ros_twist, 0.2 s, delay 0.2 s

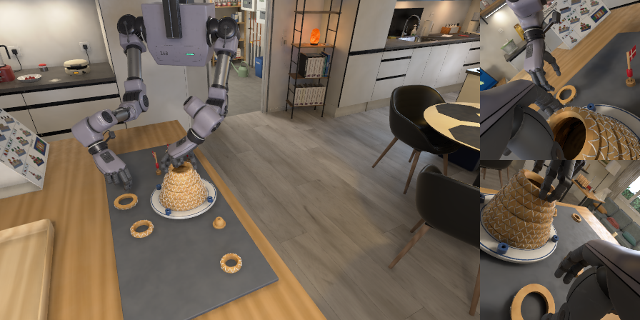R 598 -86 955, 0 0 -100, 44 90 0, 53, tips 15 13 124, 24 81 126, 5 81 126, -11 40 66, -27 37 59. L 539 126 1009, -4 -5 -100, -32 95 -4, 89, tips 15 7 124, 25 -98 127, 5 -96 125, -12 -43 56, -28 -40 51. Base. Camera 1376 458 1583, -84 -11 -53, -14 99 1

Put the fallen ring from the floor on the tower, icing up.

right_twist: {linear: {x: 0.000, y: 0.000, z: -0.015}, angular: {x: 0.00, y: 0.00, z: 0.00}}
right_gripper: {position: 0.086}
right_thumb: {thumb_x: 0.000, thumb_y: -0.035, thumb_z: 0.000}
right_index: {index_x: 0.003, index_y: 0.035, index_z: 0.000}
right_middle: {middle_x: 0.000, middle_y: 0.035, middle_z: 0.000}
right_ring: {ring_x: 0.000, ring_y: 0.000, ring_z: 0.000}
right_little: {little_x: 0.000, little_y: 0.000, little_z: 0.000}
left_twist: {linear: {x: 0.000, y: 0.000, z: 0.000}, angular: {x: 0.00, y: 0.00, z: 0.00}}
left_gripper: {position: 0.096}
left_thumb: {thumb_x: 0.000, thumb_y: 0.012, thumb_z: -0.005}
left_index: {index_x: 0.005, index_y: -0.023, index_z: -0.011}
left_middle: {middle_x: 0.000, middle_y: -0.036, middle_z: 0.000}
left_ring: {ring_x: 0.000, ring_y: 0.005, ring_z: 0.025}
left_little: {little_x: -0.002, little_y: 0.003, little_z: 0.019}
cmd_vel: {linear: {x: 0.000, y: 0.000}, angular: {z: 0.00}}
